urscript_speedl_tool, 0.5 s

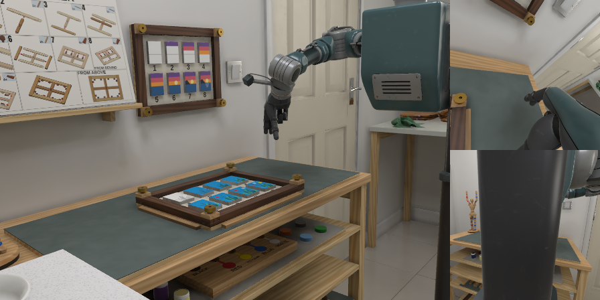R 140 203 1290, -1 100 0, -9 0 100, 96, tips 15 -12 123, 24 106 124, 7 106 126, -10 40 66, -22 39 59. Base. Camera 357, -1 19 98, 100 4 0

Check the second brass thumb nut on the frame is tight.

speedl(in_tool([-0.104, -0.020, -0.071, -0.01, 0.00, -0.59]), a=5)
rq_move(0)
set_thumb([0.000, 0.000, 0.000])
set_index([0.000, 0.000, 0.000])
set_middle([0.000, 0.000, 0.000])
set_ring([0.000, 0.000, 0.000])
set_little([0.000, 0.000, 0.000])
set_base([0.000, 0.000, 0.000])
